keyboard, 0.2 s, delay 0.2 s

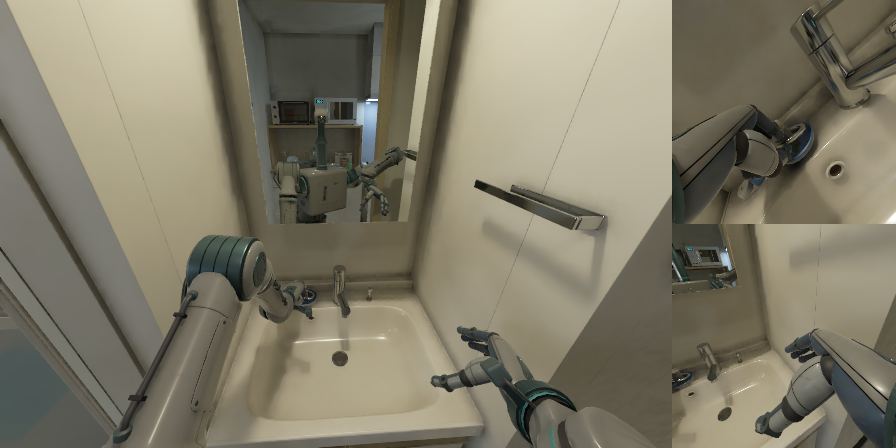R 208 380 264, -43 72 55, 70 -12 71, 93, tips 15 -10 122, 21 103 119, 4 105 123, -13 105 119, -28 101 98. L -131 615 638, 5 93 36, -12 37 -92, 0, tips 18 -52 117, 22 -67 123, 5 -29 83, -8 -26 81, -16 -28 72. Camera 651, 0 42 91, 100 0 0

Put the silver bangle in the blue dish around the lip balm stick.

L> z6 thumb -9 40 16 index 1 -16 2
